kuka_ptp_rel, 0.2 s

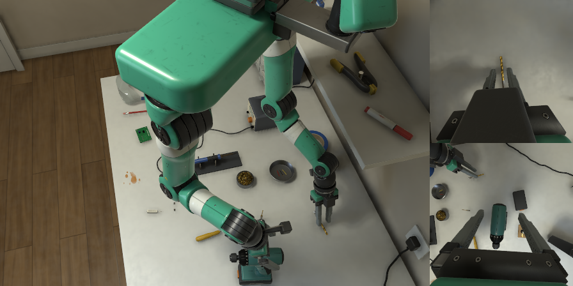R joints 12 -14 133 -156 105 -40, 242 -155 255, 27 34 -90, 62 -78 -11, 80. L joints -8 0 65 12 -47 -33, 302 121 31, 29 -20 -94, -56 -83 0, 24. Torso joints 605. Base. Camera 361 -586 1346, -34 47 -82, 81 58 0

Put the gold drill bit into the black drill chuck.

L: PTP_REL {A1 0.09, A2 0.13, A3 -1.44, A4 0.31, A5 1.26, A6 -0.50}
